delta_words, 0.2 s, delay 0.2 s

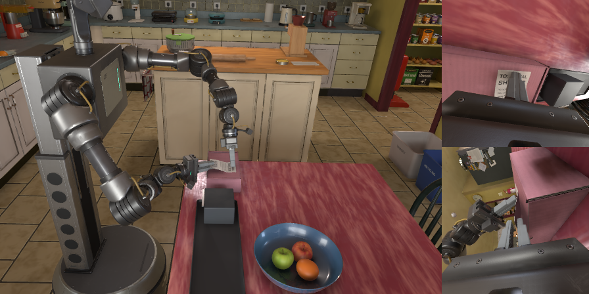R -22 744 1192, 86 7 51, -5 100 -5, 10. L 73 751 1215, 11 92 -37, 1 -37 -93, 0. Base. Camera 832, 1 48 88, 100 -3 0

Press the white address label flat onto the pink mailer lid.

R left 22 up 4 near 13 tipaway 0 L right 1 down 4 tipaway 0 B500500500
